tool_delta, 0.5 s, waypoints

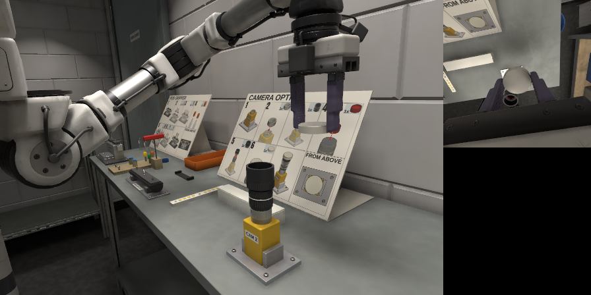R 146 61 422, 2 100 0, 61 -1 -80, 50. Base. Camera 289, -1 22 98, 100 6 0

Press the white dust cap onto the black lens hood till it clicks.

R415463500501499504490 B500500500
